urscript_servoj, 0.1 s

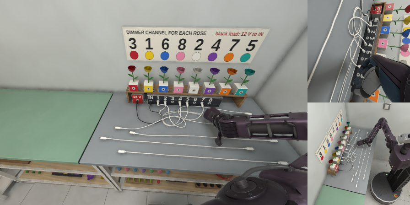R joints 26 102 -65 129 2 -53 47, 363 -468 71, 16 -74 -65, 96 28 -8, 9, tips 14 24 90, 14 55 92, 6 37 62, -8 33 56, -18 32 50. Torso joints 636. Base. Camera 126 -36 543, 67 -29 -68, -39 -92 0
servoj([0.4490, 1.7834, -1.1349, 2.2583, 0.0286, -0.9318, 0.8126])
rq_move(225)
set_thumb([0.014, 0.024, 0.090])
set_index([0.014, 0.055, 0.092])
set_middle([0.006, 0.037, 0.062])
set_ring([-0.008, 0.033, 0.056])
set_little([-0.018, 0.032, 0.050])
set_torso([0.636])
set_base([0.000, 0.000, 0.0000])

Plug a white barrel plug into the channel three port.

servoj([0.4735, 1.8737, -1.2654, 2.2197, -0.0436, -0.9115, 1.0111])
rq_move(224)
set_index([0.014, 0.054, 0.092])
set_base([0.000, 0.000, -0.0002])
